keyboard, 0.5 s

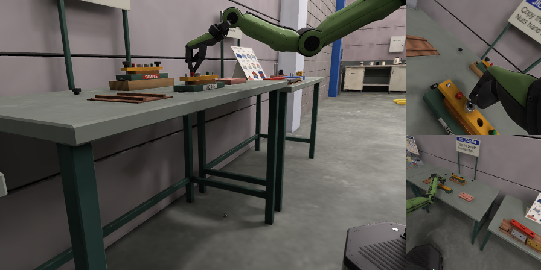R -36 11 1041, -18 98 3, -96 -18 20, 0, tips 9 46 122, 17 50 125, 6 44 67, -10 42 59. Base. Camera 944, -1 24 97, 100 2 0

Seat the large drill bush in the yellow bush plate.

> f3 thumb -1 -9 3 index -1 10 5 middle 0 0 1 ring 0 0 1
